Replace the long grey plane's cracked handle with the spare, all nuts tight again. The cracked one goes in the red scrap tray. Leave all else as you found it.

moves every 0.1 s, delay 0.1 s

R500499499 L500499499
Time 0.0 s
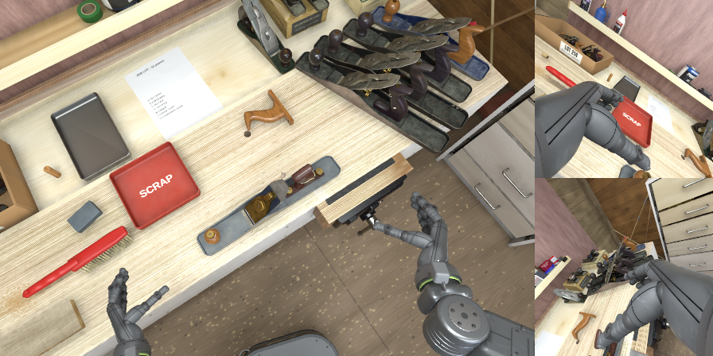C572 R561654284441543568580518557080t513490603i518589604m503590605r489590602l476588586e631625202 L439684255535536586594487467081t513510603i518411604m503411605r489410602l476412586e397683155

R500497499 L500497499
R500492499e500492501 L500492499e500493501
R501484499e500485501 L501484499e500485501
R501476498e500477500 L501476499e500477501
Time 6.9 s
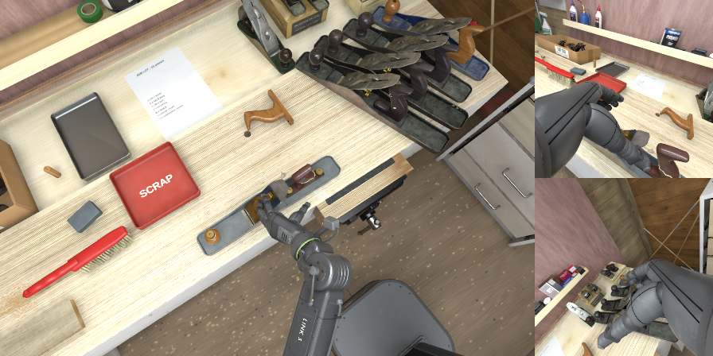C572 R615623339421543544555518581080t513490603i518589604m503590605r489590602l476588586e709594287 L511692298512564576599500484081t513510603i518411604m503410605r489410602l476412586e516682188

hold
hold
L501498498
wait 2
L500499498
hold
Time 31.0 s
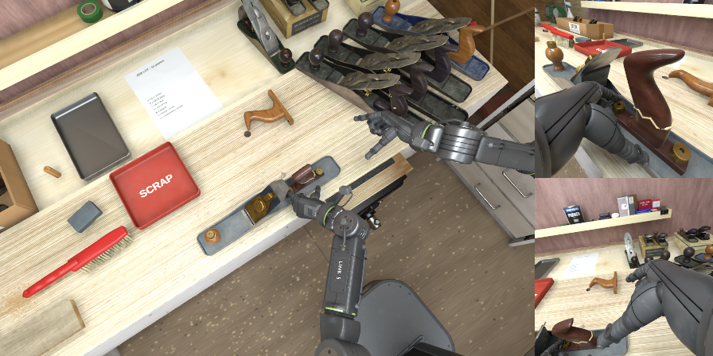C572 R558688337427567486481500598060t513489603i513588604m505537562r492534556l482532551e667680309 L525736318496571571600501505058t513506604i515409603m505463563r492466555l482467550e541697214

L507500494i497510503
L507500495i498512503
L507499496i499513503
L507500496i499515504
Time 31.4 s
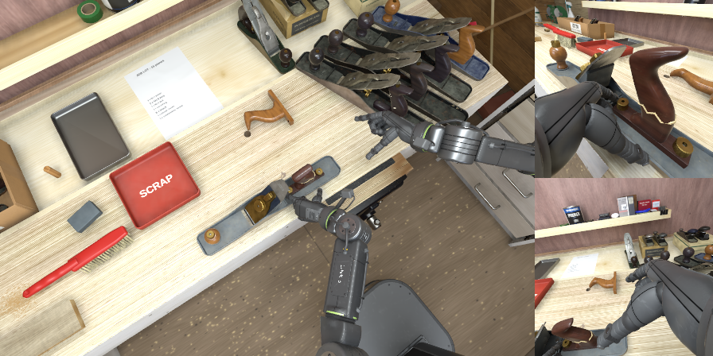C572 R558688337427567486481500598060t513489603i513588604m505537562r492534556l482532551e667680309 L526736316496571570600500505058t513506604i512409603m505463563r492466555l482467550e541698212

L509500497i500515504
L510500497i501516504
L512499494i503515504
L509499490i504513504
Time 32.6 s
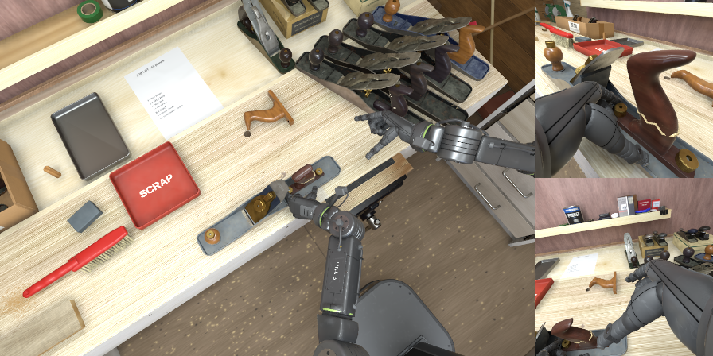C572 R558688337427567486481500598060t513489603i513588604m505537562r492534556l482532551e667680309 L523736319496571570600500505055t513506604i513414605m505463563r492466555l482467550e540697214

L511499493
L508500490i499505501
L506500491i497508502
L506500492i497510503
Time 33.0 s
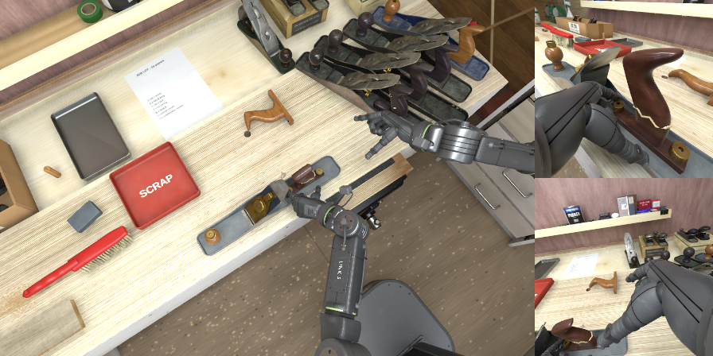C572 R558688337427567486481500598060t513489603i513588604m505537562r492534556l482532551e667680309 L525736318496571571600500505058t513506604i515408603m505463563r492466555l482467550e541698214

L506500493i497512503
L506500494i498513504
L506500495i499515504
L507499497i500515504
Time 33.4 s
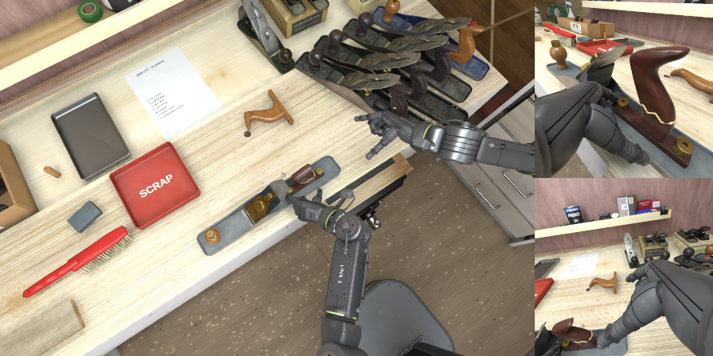C572 R558688337427567486481500598060t513489603i513588604m505537562r492534556l482532551e667680309 L526736316496571570600500505057t513506604i512409603m505463563r492466555l482467550e541699212

L509499498i500516504
L511499498i501516504e500500501
L512500494i502516504e499501497
L509500490i504515504
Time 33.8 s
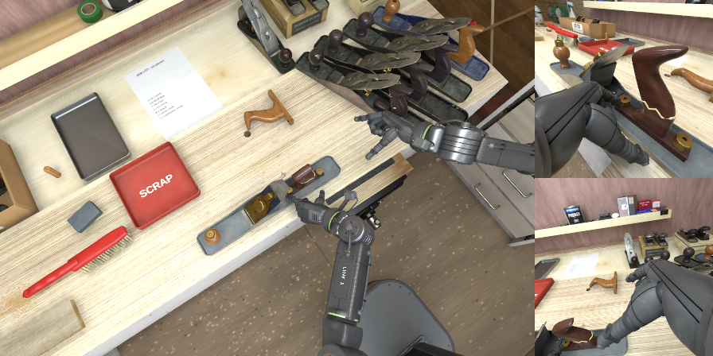C572 R558688337427567486481500598060t513489603i513588604m505537562r492534556l482532551e667680309 L528736315496571570600500506054t513506604i509415605m505463563r492466555l482467550e541699211

L496500489i504511503
L481500489i501495499
L479499492i500490498
Li500490497
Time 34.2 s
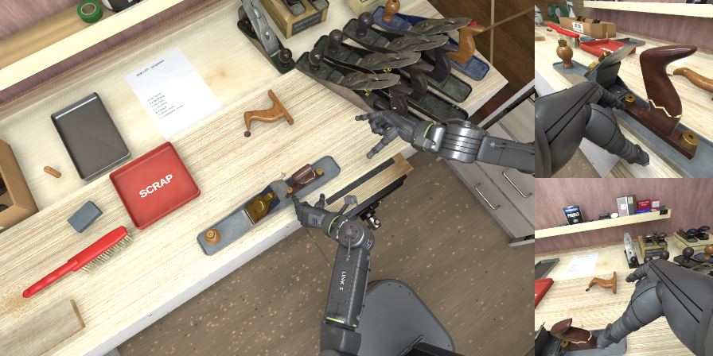C572 R559688337427567486481500598060t513489603i513588604m505537562r492534556l482532551e667680309 L526736312496571570600500505050t513506604i513424607m505463563r492466555l482467550e539699208

hold
Li500496499
hold
hold
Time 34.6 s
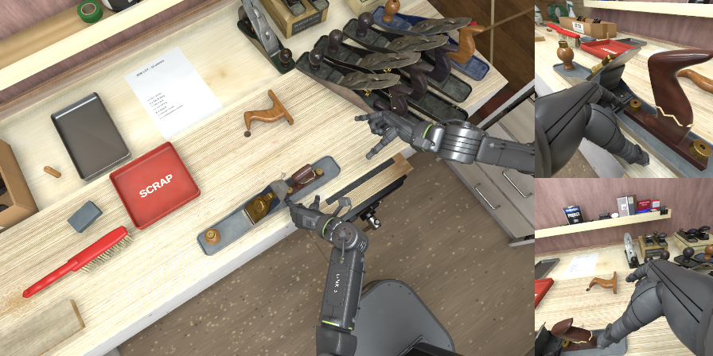C572 R558688337427567486481500598060t513489603i513588604m505537562r492534556l482532551e667680309 L524736311496571571600500505053t513506604i513418606m505463563r492466555l482467550e538699207

L490498514
L483497528
L492497534e509487535
L508498527e511491529
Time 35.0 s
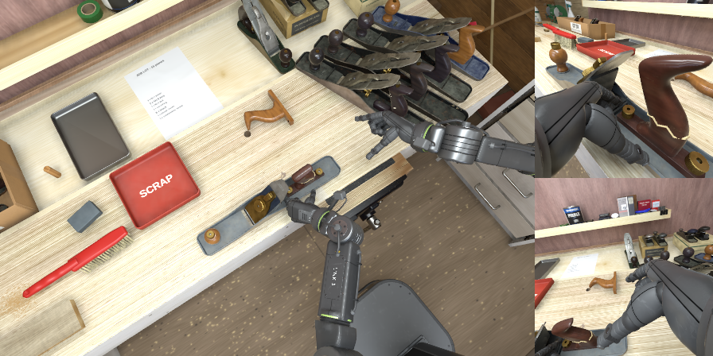C572 R558688337427567486481500598060t513489603i513588604m505537562r492534556l482532551e667680309 L520736317496571571600500505054t513506604i513415605m505463563r492466555l482467550e538698211

L517498507
L517498489
L512499483m500500499
L507500485
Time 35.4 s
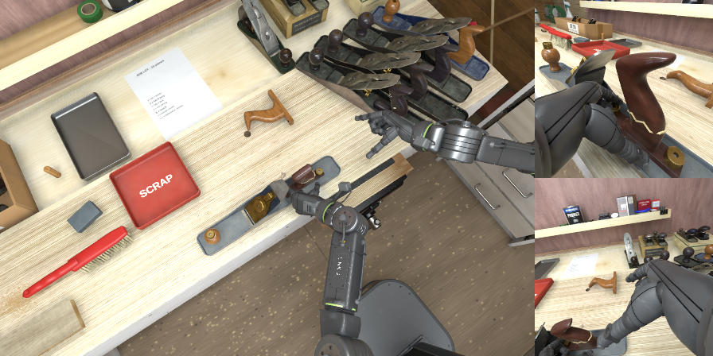C572 R558688337427567486481500598060t513489603i513588604m505537562r492534556l482532551e667680309 L525735320496571571600500505056t513506604i515413605m505463563r492466555l482467550e541696216

L505501489
L506501492i497506502
L507500494i496509502
L507500495i496511503
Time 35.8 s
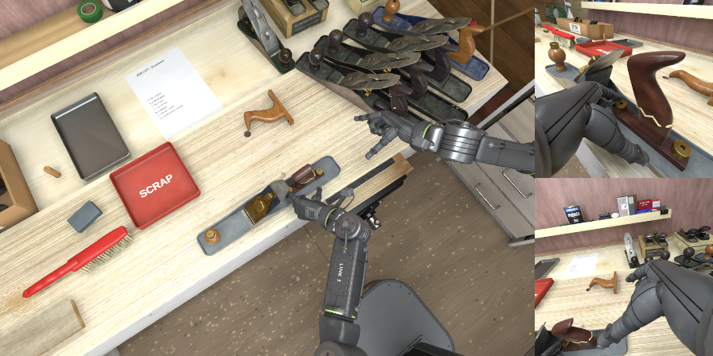C572 R558688337427567486481500598060t513489603i513588604m505537562r492534556l482532551e667680309 L526735317496571571600501505058t513506604i516408603m505463562r492466555l482467550e540698212

L507500496i496513504
L508500497i496515504
L516500496i498516504
L523500494i500516504
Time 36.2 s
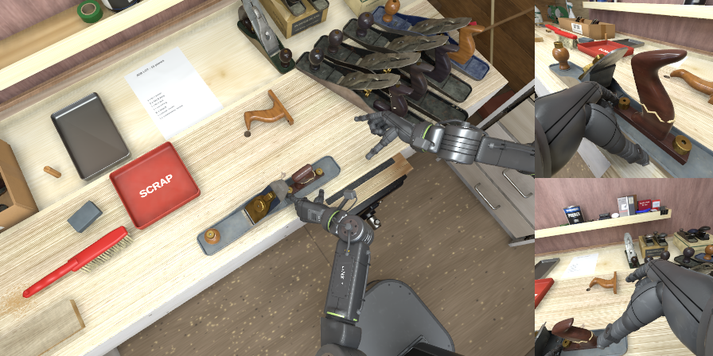C572 R558688337427567486481500598060t513489603i513588604m505537562r492534556l482532551e667680309 L527735315496571571600500506057t513506604i510410603m505463562r492466555l482467550e540699211

L521500489i502514504
L509500484i502501501
L482500488i502493499e487496489
L459500498i502492498e482488497
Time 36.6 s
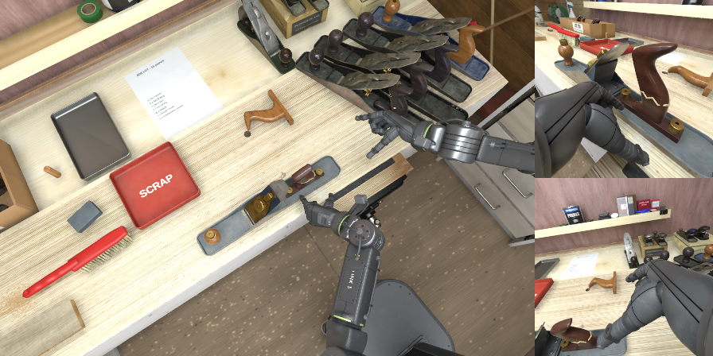C572 R559688337427567486481500598060t513489603i513588604m505537562r492534556l482532551e667680309 L533735312496571570600500505051t513506604i511423607m505463562r492466555l482467550e542701209

L456500515i501494498e488484514
L467499528e498485527
L492498532
L510498526
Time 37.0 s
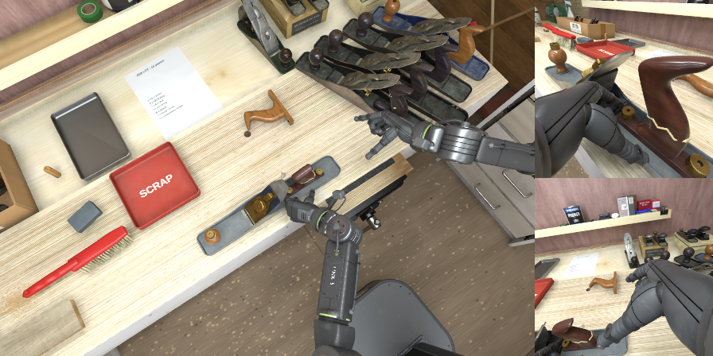C572 R558688337427567486481500598060t513489603i513588604m505537562r492534556l482532551e667680309 L520736317496571571600500505053t513506604i513419606m505463562r492466555l482467550e538697211

L519498507
L518498490
L512499483i500496499
L507500484i498497499
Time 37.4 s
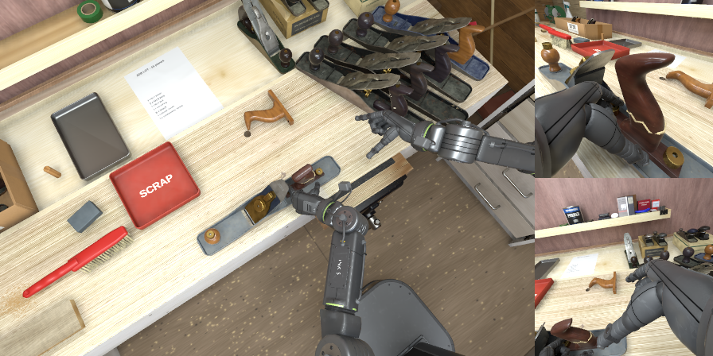C572 R558688337427567486481500598060t513489603i513588604m505537562r492534556l482532551e667680309 L525735320496571571600500505054t513506604i516416606m505463562r492466555l482467550e541696216

L505501487
L504502490i493502500
L505501493i493506501
L506501495i493509502
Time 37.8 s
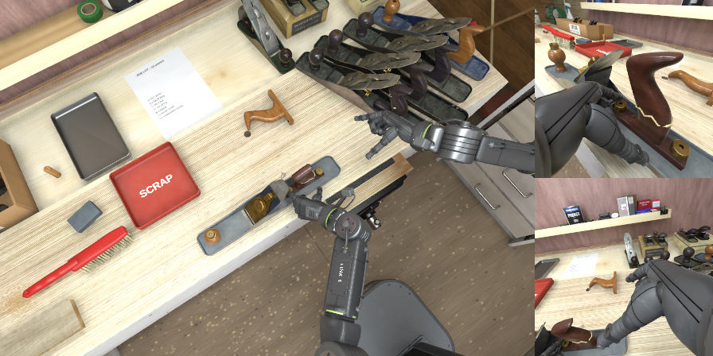C572 R558688337427567486481500598060t513489603i513588604m505537562r492534556l482532551e667680309 L526735317496571571600501505058t513506604i516407603m505463562r492466555l482467550e540698212

L506501496i495511503
L508501497i497512503
L516500496i499513504
L523500493i501513504e504503498
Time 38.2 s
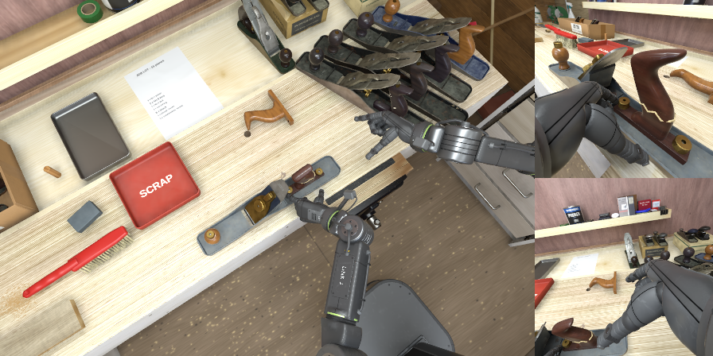C572 R558688337427567486481500598060t513489603i513588604m505537562r492534556l482532551e667680309 L527735315496571570600501505057t513506604i509410603m505463562r492466555l482467550e541699211

L521499488i503512504
L509500484i503502501
L482500489i502495499
L459500499
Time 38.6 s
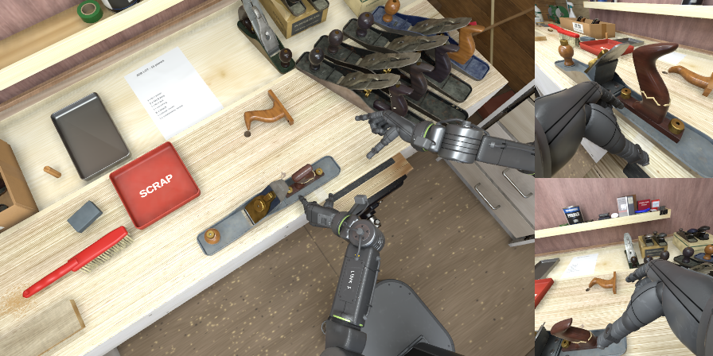C572 R559688337427567486481500598060t513489603i513588604m505537562r492534556l482532551e667680309 L533735312496571570600500505052t513506604i512421607m505463562r492466555l482467550e541700209

L456499515i501495499
L468499528
L492498531e507488532
L511498525
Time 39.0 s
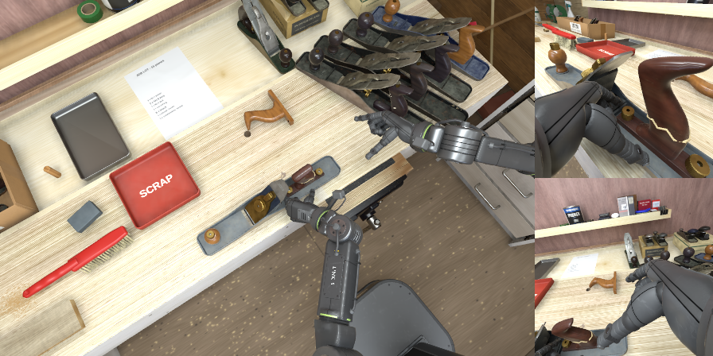C572 R558688337427567486481500598060t513489603i513588604m505537562r492534556l482532551e667680309 L520736317496571571600500505054t513506604i513416605m505463562r492466555l482467550e538697211

L519498507
L517498490
L511499483
L506500485i499501500
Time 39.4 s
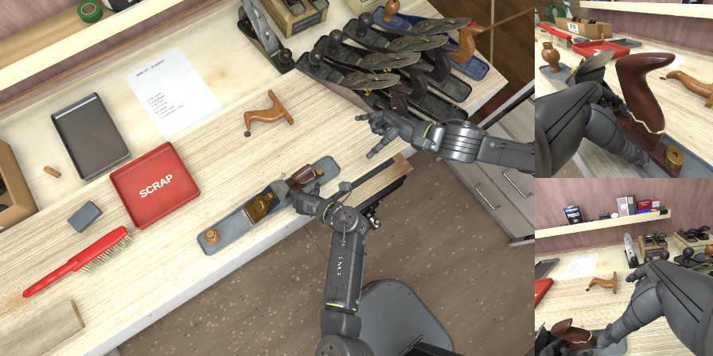C572 R558688337427567486481500598060t513489603i513588604m505537562r492534556l482532551e667680309 L525735320496571571600500505056t513506604i515413605m505463562r492466555l482467550e541696216

L505501488i496503501
L506501491i495507501
L506500494i495509502
L506501497i496511503
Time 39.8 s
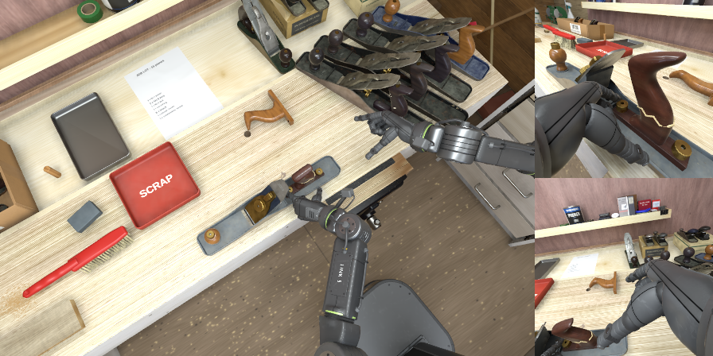C572 R558688337427567486481500598060t513489603i513588604m505537562r492534556l482532551e667680309 L526735316496571571600501505058t513506604i513409603m505463562r492466555l482467550e540698212

L506501499i498511503
L509501499i500509503
L516501497i502509502
L523500495i503507502
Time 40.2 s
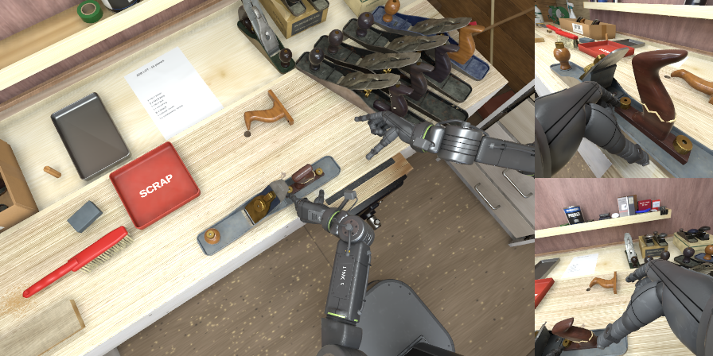C572 R558688337427567486481500598060t513489603i513588604m505537562r492534556l482532551e667680309 L528735315495571570600501506054t513506604i509416605m505463562r492466555l482467550e540699211

L520500489i504506501e502504493
L509500484i502496500
L486501487i501494499
L467502494i500494499
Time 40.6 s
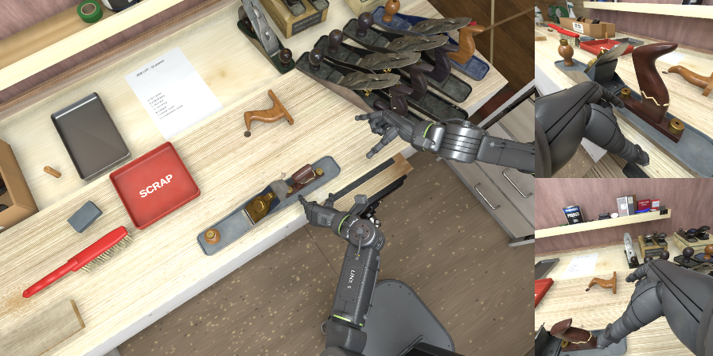C572 R559688337427567486481500598060t513489603i513588604m505537562r492534556l482532551e667680309 L533735312496571570600500505053t513506604i513419606m505463562r492466555l482467550e541700209

L468502499
hold
hold
hold
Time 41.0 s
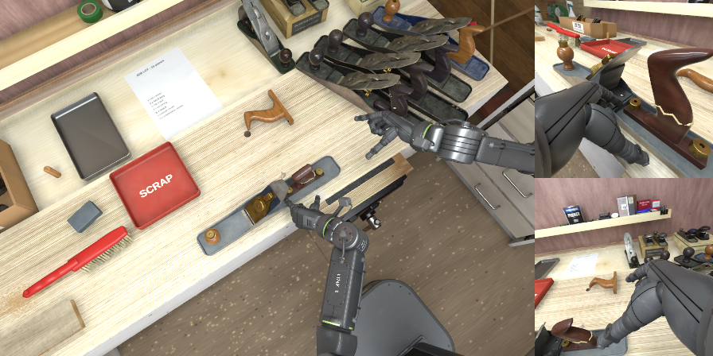C572 R558688337427567486481500598060t513489603i513588604m505537562r492534556l482532551e667680309 L524736311497571570600500505054t513506604i513415605m505463562r492466555l482467550e538699207

hold
hold
L495499500501499500500t500494500i500505500
L491498501502497500500t500488500i500511500
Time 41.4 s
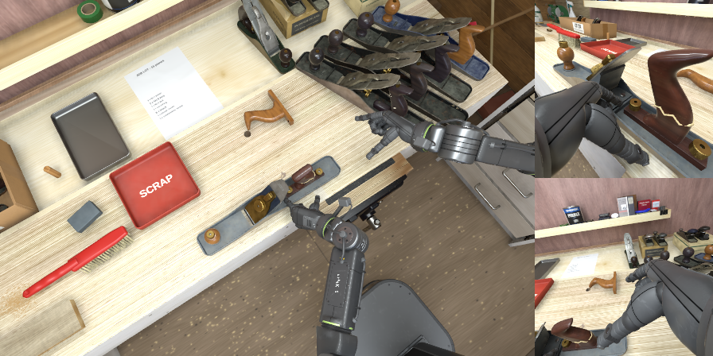C572 R558688337427567486481500598060t513489603i513588604m505537562r492534556l482532551e667680309 L524736311496571571600500505054t513506604i513415605m505463562r492466555l482467550e538699207

L490498501502495500500t500488500i500511500
L492498501502495500500t500489500i500510500
L494498501502495501500t500488500i500512500
L494498502502495501500t500489500i500511500
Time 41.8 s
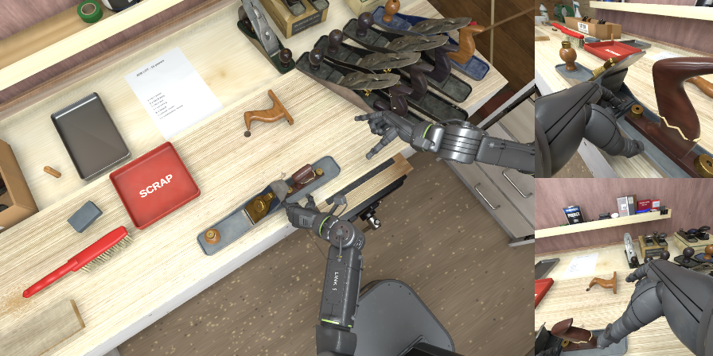C572 R558688337427567486481500598060t513489603i513588604m505537562r492534556l482532551e667680309 L521736312493569572599500510033t513492605i513429606m505463562r492466555l482467550e538699208

L494498502502495501500t500494499i500505499
L495498503502495500500t501478495i502520495m500500498r500500498l500500499
L495499503503494500500t499500500i500502500m500500501r500500501l500501501
L496499503503494500500t500493499i501509499m500501500r500499500l500501500
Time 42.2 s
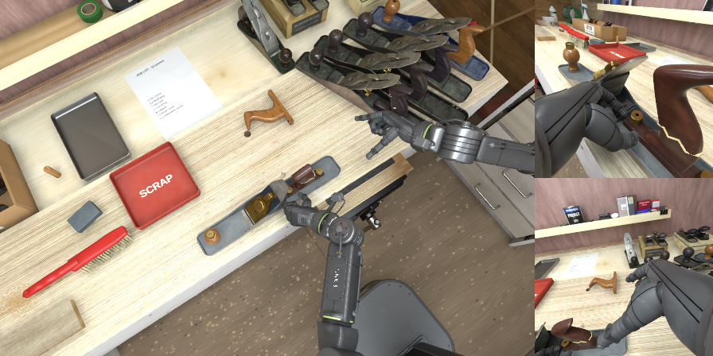C572 R558688337427567486481500598060t513489603i513588604m505537562r492534556l482532551e667680309 L519735313489568573599500515016t513480604i513441604m505463562r492466555l482467549e540699210

L496499503503495501500t499509502i499492502m500500501r500500501l500500501
L497499503502495501500t500505501e503497510
L498500503502495501500
L498500503502495500500
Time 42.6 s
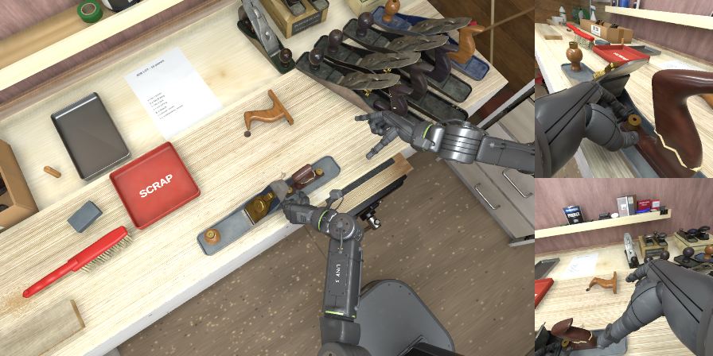C572 R558688337427567486481500598060t513489603i513588604m505537562r492534556l482532551e667680309 L517735315483565574598500522017t512481604i513440605m505463562r492466555l482467550e541699212

L499500503502495500500
L499501503502495500500
L500501503
L500501501501498500500
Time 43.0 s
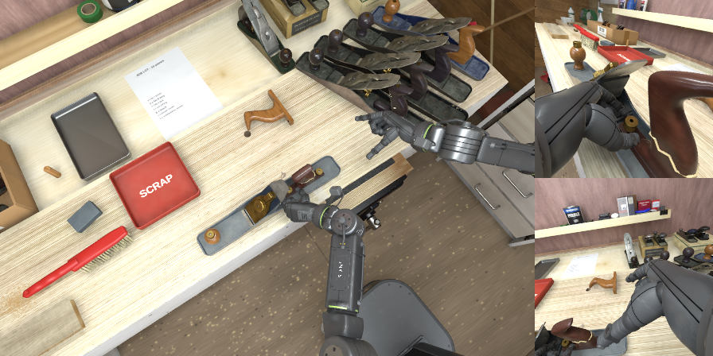C572 R558688337427567486481500598060t513489603i513588604m505537562r492534556l482532551e667680309 L517735316478564574596500528018t512482604i513439605m505463562r492467555l482467550e543698215

Lr500499501
hold
hold
Lt500495500i500505500
hold
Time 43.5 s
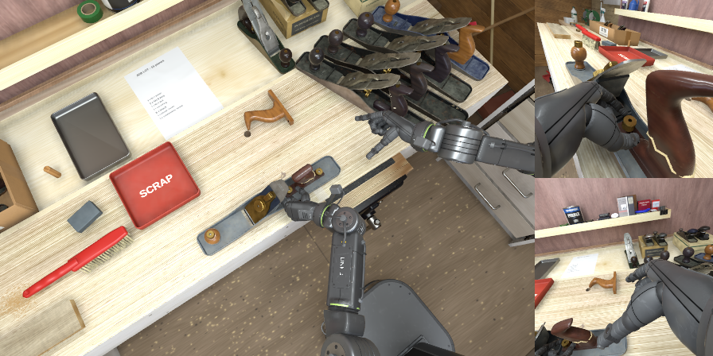C572 R558688337427567486481500598060t513489603i513588604m505537562r492534556l482532551e667680309 L517735316477563574596500529019t512482604i513439605m505463562r492466555l482467550e544698216

Lt500495500i500505500
Lt500496500i500505500
Lt500496500i500505500
Lt500496500i500501500
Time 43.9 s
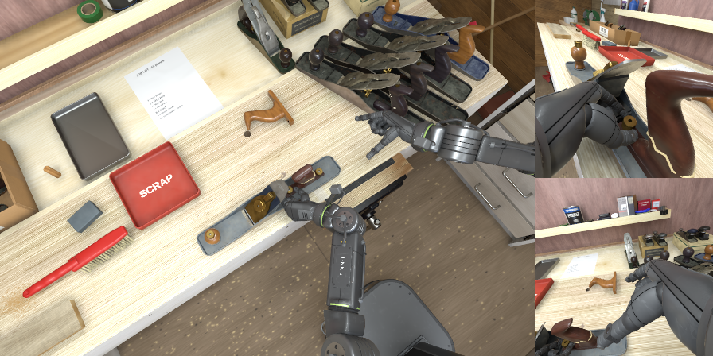C572 R558688337427567486481500598060t513489603i513588604m505537562r492534556l482532551e667680309 L517735316477563574596500529010t513477604i513444606m505463562r492466555l482467550e544698216

Lt500496500
Lt500498500i500505499
Lt501493498i502512497m500500499r500500499l501500499
Lt501488496i502517495m500500497r500500497l501500498
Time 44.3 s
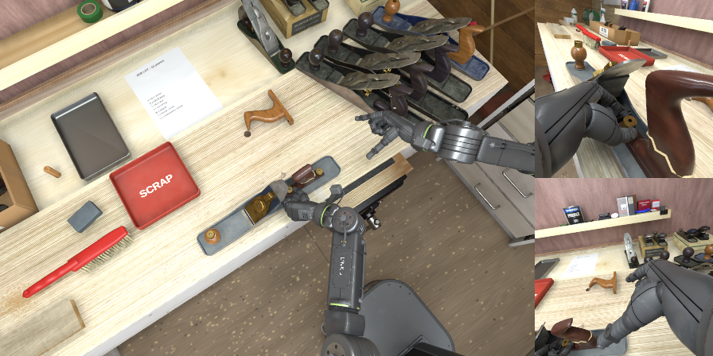C572 R558688337427567486481500598060t513489603i513588604m505537562r492534556l482532551e667680309 L517735316477563574596500529008t513474605i513445606m505463562r492466555l482467550e544698216

Lt501486495i503517494
Lt501484495m500500497r500500498l501500498
Lm500500497r500500498l500500498
Lr500500498
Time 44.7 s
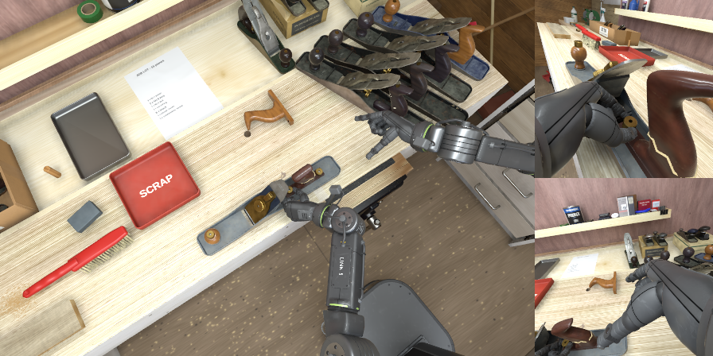C572 R558688337427567486481500598060t513489603i513588604m505537562r492534556l482532551e667680309 L516735316478563574596500529006t513474604i513448605m505463559r492466553l482467548e544698216

Lm500500497r500500498l500500498
Lt501489497i501511497r500500498
Lt501493498i501508498m500500498r500500498l500499498
L501498499m500499498r500499498
L500497499i501508498r500499499
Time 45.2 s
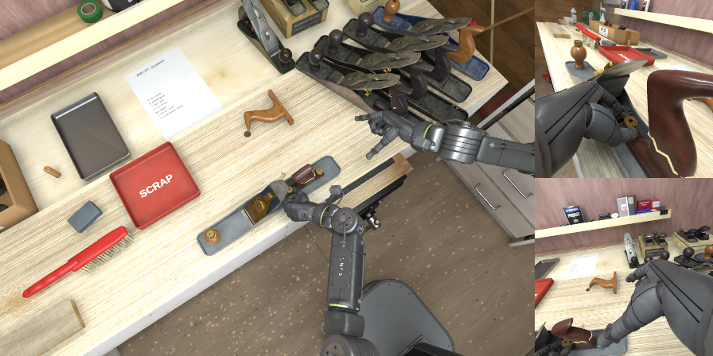C572 R558688337427567486481500598060t513489603i513588604m505537562r492534556l482532551e667680309 L517735316478563574596500529007t513474605i513447606m505463555r492467550l482467545e544698216

L500495499r500499500
L501493498
L506492492
L511494485
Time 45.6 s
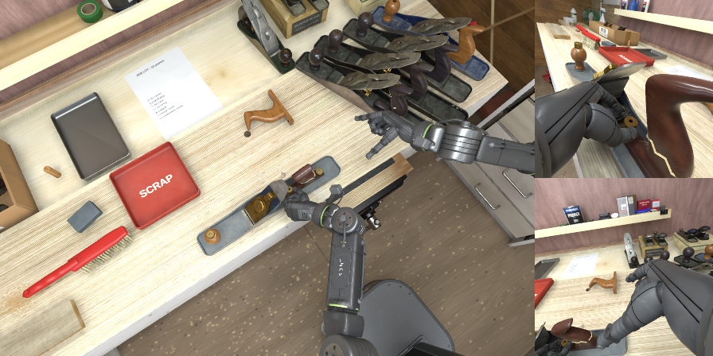C572 R558688337427567486481500598060t513489603i513588604m505537562r492534556l482532551e667680309 L517734316478563574596500529007t513474605i513447606m505462554r492466549l482466545e543698216

L517499477499504500500e501513476
L519505473499509500500t501491497i501510497m500500501r499499499e505518467
L518512475497515500500t501489497i501512497m500501500l500499499e504517464
L513517481497519500500t501488496i502513496m500500499
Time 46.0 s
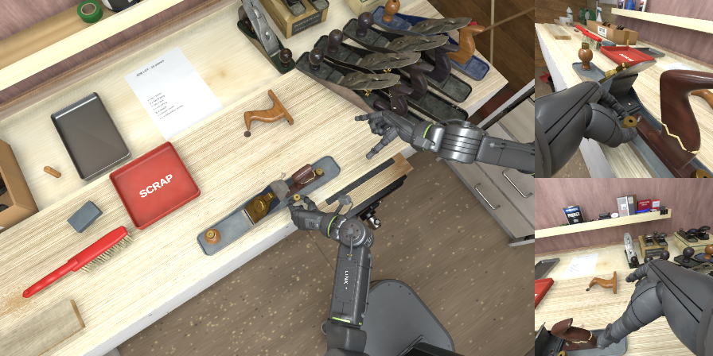C572 R558688337427567486481500598060t513489603i513588604m505537562r492534556l482532551e667680309 L522734309483564575597500523007t513474604i513447606m505462554r492465549l482466544e544702209

L508516489497516500500t501490497i502511496r500499499l500499499
L504514494499511499500t501491498i502509497
L502510497t501492498i501507498
L501508498m500500501l501501500
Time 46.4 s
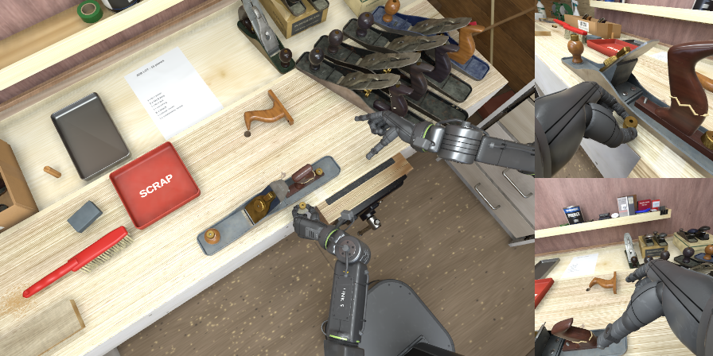C572 R558688337427567486481500598060t513489603i513588604m505537562r492534556l482532551e667680309 L525740306495566575600500506007t513475604i513448605m506462553r491464548l482465543e543704200

L501504498500501500500r500500501
hold
Li501509498
Lt500490497i501510497
Lt500489497i501512497r500500499
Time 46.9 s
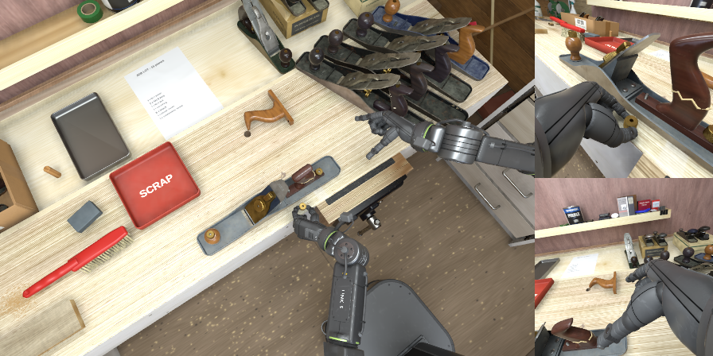C572 R558688337427567486481500598060t513489603i513588604m505537562r492534556l482532551e667680309 L526741305497566575600500505007t514474604i513447606m506462554r491464548l482466544e543705199

Lt500487496i501513496m500500499l500499499
R499503498500501500500t500505501i500494501 Lt500493498i501507498
R498509496500503499500t500511501i500489501 Lt501500500i501500500m500500501r500500501l500500501
R496515493500505499500t500512501i500488501 Lt500501500i500499500m500500501r500500501l500501501
R495519492500506498500t500511500i500492499 Lt500502500i500498500
R493523491500507498500t500507500i500498500l500500499 Lt500502500i500498500
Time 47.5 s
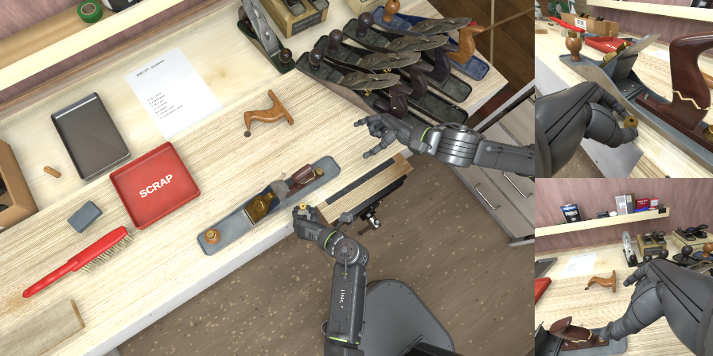C572 R558691336427567488484500599045t513499605i513576606m505537562r492534556l482532551e666682308 L526741305497566575600500505009t514476605i514446606m506462554r492464548l482465544e543705199

R492529489500508498500t501525498i501479498m500500498r500500498l500500498 L500499498t500503500i500496500
R491532488500509498500t500506500i500495500m499500500r499500500l500500499 L499496494t499509500i499489500m500501503r500501502l500500501
R491535487500510497500t501520497i502480496m500500499r500500498l500501499e484517485 L498491489t499509500i499488499m500500505r500502503l500500503
R491534487500510497500t499488500i499511500m500500501r500500501l500500501e482516485 L494482481t499505500i499493499m500500505r500501502l500501502
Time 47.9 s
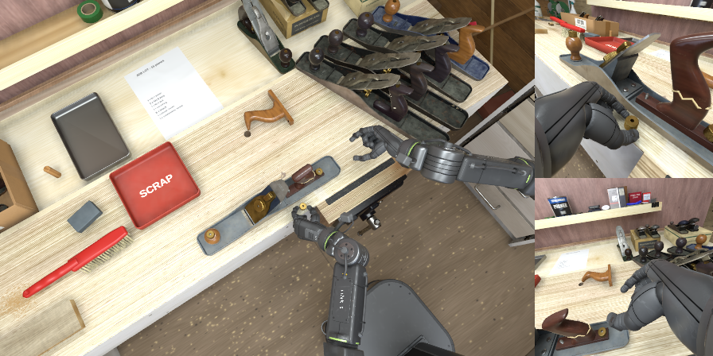C572 R555700333428569494493501600019t513517604i513562605m505537561r492534555l482532549e662687304 L526741305497566575600500505015t514479605i513442606m506463555r492465549l482466544e543705199

R491535487501510497500i499511500e482516484 L489471471i500499500m500500505r500500502l500500502
R491534487501510498500e481516482 L484462463i500502500r500500502
R491535487500510498500t500494500e480515481 L481457458l500500501
R491534487500510497500e479514481 L483460461m500500501r500500502l500500501
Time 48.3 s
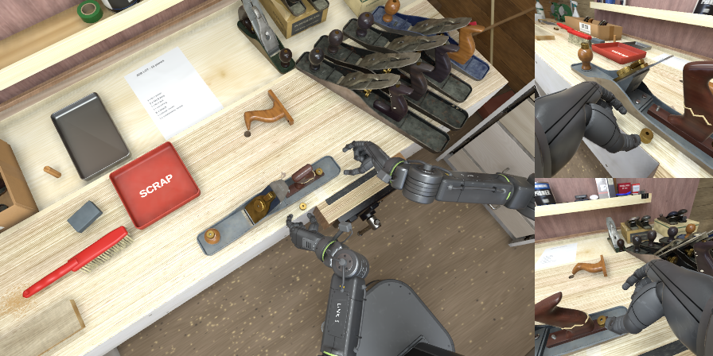C572 R552712330430571502504501600034t512507604i513571605m505537562r492534555l482532550e657693298 L522733297497566575600500505023t513485605i513436605m506463561r492466552l481466547e537703190

R491534488500510497500e478513481 L486468468l500500501
R491531490500509498500e478511482 L491479479r500500502l501501503
R491529492500508498500e480508484 L496489489
R490525494 L499495496
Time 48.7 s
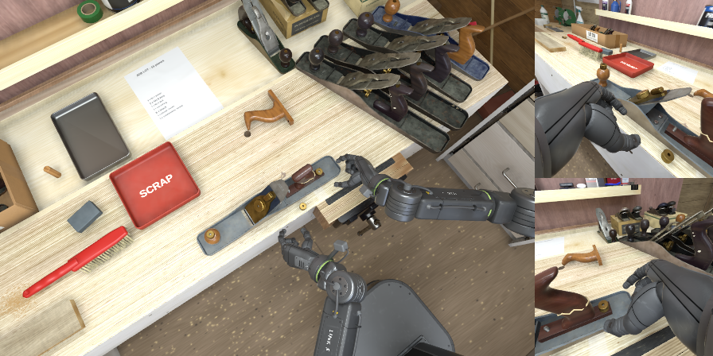C572 R549724326433573510516500599036t512505604i512573605m505537562r492534555l482532550e650697292 L517722285497566575600500505022t513485605i513437605m506463562r492466554l481466548e530698179

R490521496500503499500
R491517497500502500500
R492514498
R493511498
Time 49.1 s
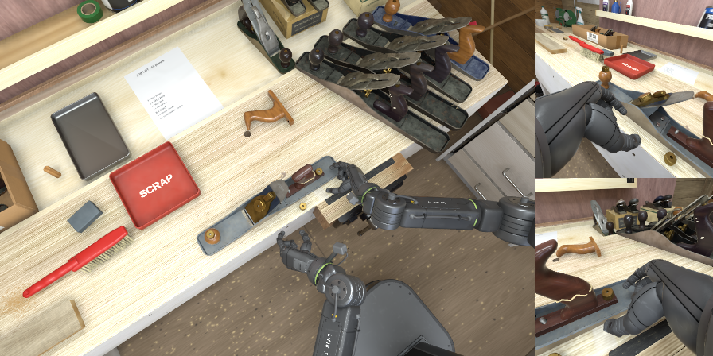C572 R545732325434574513520500598036t512505604i512573605m505537562r492534555l482532550e645699288 L517721284497566575600500505022t513485605i513437605m506463562r492466555l482467550e530698178

R494509499
R496506500
R498503500
hold
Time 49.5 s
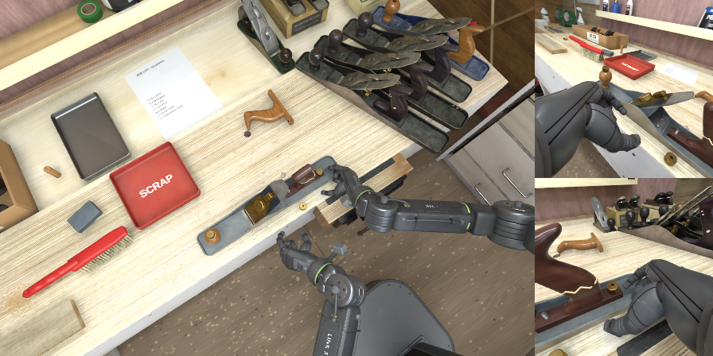C572 R542736325434574514521500598036t512505604i512573605m505537562r492534555l482532550e641699286 L517720284497566575600500505022t513485605i513437605m506463562r492466555l482467550e530698178

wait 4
R502499499 L502500500
hold
hold
L501499500
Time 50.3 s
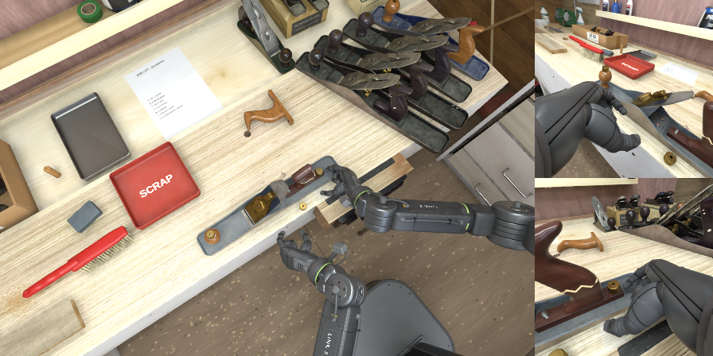C572 R542736324434574514521500598036t512505604i512573605m505537562r492534555l482532550e641699286 L517721285497566575600500505022t513485605i513437605m506463562r492466555l482467550e530698178

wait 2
R501499501 L501498499499503502500
R500499501501501499500 L502496499498507505500
R495499500 L502494499496513508500
R490499498 L502493500495517511500
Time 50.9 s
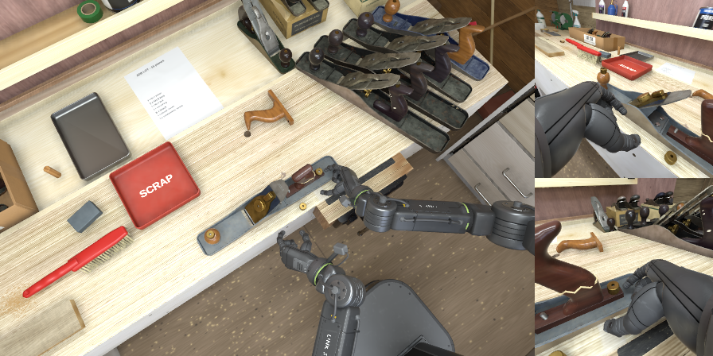C572 R542736325435574514521500598036t512505604i512573605m505537562r492534555l482532550e641699286 L517720284497567574600502502022t513485605i513437605m506463562r492466555l482467550e529697178

R489499499500500500500 L501492500494519512500
R491499501 L502492500494520513500
R492499501 L502491499494520513500
R491500501i502498501 L502492499494521513500e481478492
